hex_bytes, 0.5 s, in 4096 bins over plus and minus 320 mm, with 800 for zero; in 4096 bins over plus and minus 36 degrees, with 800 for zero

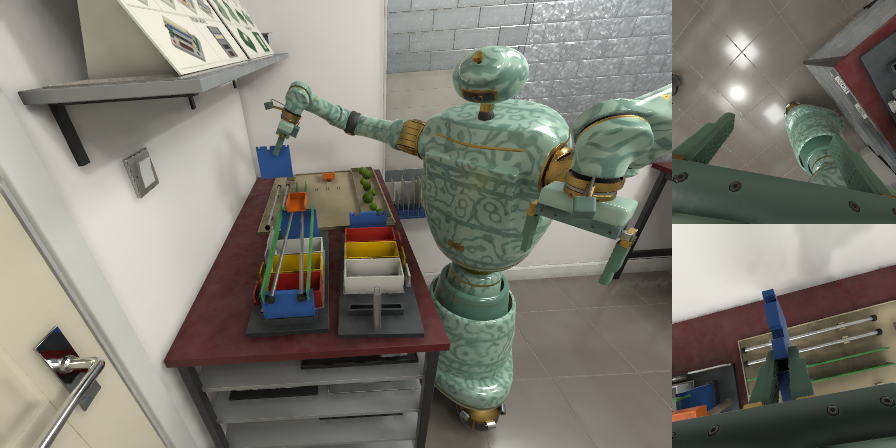R -238 333 1133, -49 87 -1, -1 1 100, 12. L 365 342 434, -1 100 0, -60 0 80, 110. Base. Camera 592, -3 50 87, 100 6 0

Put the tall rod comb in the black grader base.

71D54065189A85D87AFEF800800800800800800000800800800
